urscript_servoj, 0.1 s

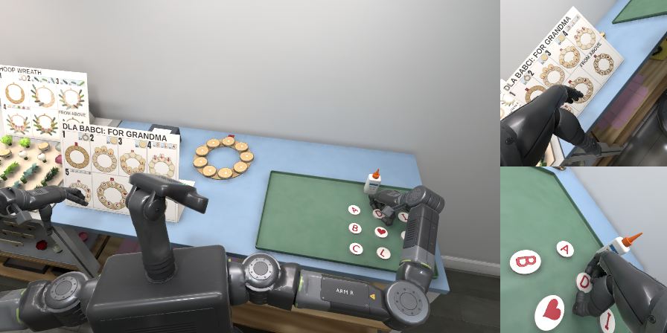R joints 107 112 -81 81 114 -73 -45, 336 -666 1, 0 0 -100, 97 22 0, 23, tips 16 20 107, 17 72 108, 6 43 74, -10 40 66, -21 39 59. L joints 104 96 -40 130 120 -84 6, 339 308 147, 3 -3 -100, -79 61 -4, 96, tips 15 12 123, 21 -106 124, 4 -106 125, -13 -107 122, -28 -104 102. Torso joints 107. Base. Camera -246 -168 880, 70 -7 -71, -11 -99 -1
servoj([1.8718, 1.9467, -1.4072, 1.4184, 1.9903, -1.2663, -0.7887]) # right
rq_move(195) # right
set_thumb([0.016, 0.020, 0.107]) # right
set_index([0.017, 0.072, 0.108]) # right
set_middle([0.006, 0.043, 0.074]) # right
set_ring([-0.010, 0.040, 0.066]) # right
set_little([-0.021, 0.039, 0.059]) # right
servoj([1.8064, 1.6778, -0.7029, 2.2665, 2.0916, -1.4694, 0.1066]) # left
rq_move(0) # left
set_thumb([0.015, 0.012, 0.123]) # left
set_index([0.021, -0.106, 0.124]) # left
set_middle([0.004, -0.106, 0.125]) # left
set_ring([-0.013, -0.107, 0.122]) # left
set_little([-0.028, -0.104, 0.102]) # left
set_torso([0.107])
set_base([0.000, 0.000, 0.0000])

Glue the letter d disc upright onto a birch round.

rq_move(237) # right
set_thumb([0.016, 0.025, 0.106]) # right
set_index([0.018, 0.066, 0.106]) # right
set_middle([0.006, 0.043, 0.071]) # right
set_ring([-0.010, 0.040, 0.063]) # right
set_little([-0.020, 0.039, 0.056]) # right
